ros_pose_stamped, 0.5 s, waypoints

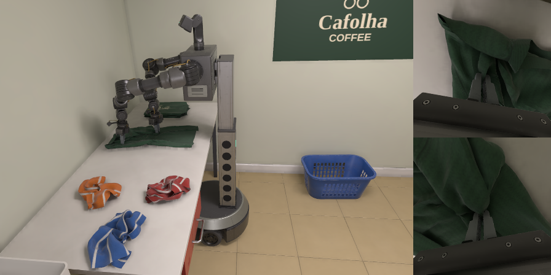R 392 -28 821, 0 1 -100, -35 -94 0, 8. L 592 135 821, 14 0 -99, -1 -100 0, 6. Base. Camera -232 1774 1723, 13 -88 -46, -99 -12 -4
right_pose: {position: {x: 0.3918, y: -0.0279, z: 0.8208}, orientation: {x: -0.984, y: 0.180, z: 0.001, w: 0.003}}
right_gripper: {position: 0.0078}
left_pose: {position: {x: 0.5920, y: 0.1354, z: 0.8210}, orientation: {x: -0.997, y: 0.004, z: -0.072, w: 0.000}}
left_gripper: {position: 0.0063}
base: {forward: 0.0000, left: 0.0000, turn_left: 0.000}

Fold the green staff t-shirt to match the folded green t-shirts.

right_pose: {position: {x: 0.4046, y: -0.0379, z: 0.8786}, orientation: {x: -0.990, y: 0.141, z: 0.001, w: 0.002}}
right_gripper: {position: 0.0077}
left_pose: {position: {x: 0.5764, y: 0.1442, z: 0.8776}, orientation: {x: -0.997, y: 0.004, z: -0.071, w: 0.002}}
left_gripper: {position: 0.0076}
base: {forward: -0.0002, left: 0.0000, turn_left: 0.000}
